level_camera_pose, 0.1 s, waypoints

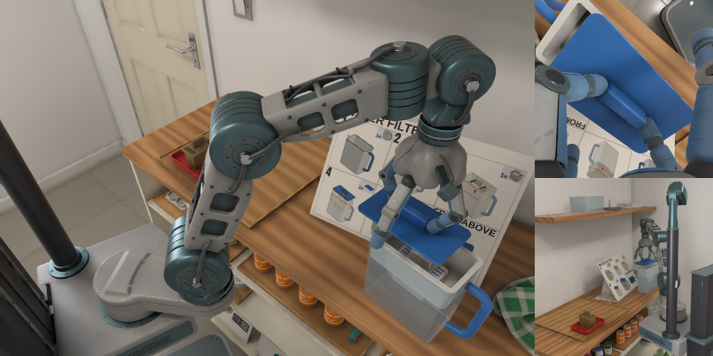R 230 490 468, -1 100 0, -63 -1 78, 54, tips 0 -37 156, 98 0 156, 0 36 157, -97 0 156. Base. Camera 749, -3 65 76, 100 5 0
R557623367499600500437499578054t500500500i500500500m500500500r500500500 B500500500

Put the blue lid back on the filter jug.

R563626361500600500437500578039t500513496i501500500m500478492
